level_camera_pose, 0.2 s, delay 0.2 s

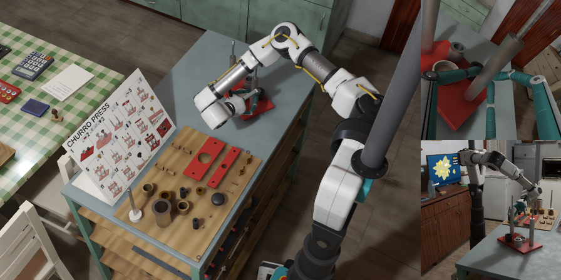R 177 1346 1298, 56 37 74, 81 -5 -58, 18, tips 0 -26 199, 6 6 197, -10 6 197. Base. Camera 1461, 0 78 62, 100 0 0
R544837575556537574581495442018t500500500i500500500m500500500 B500500500

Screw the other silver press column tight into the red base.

R544837575556538574581495442003t500528491i497482495m502485496
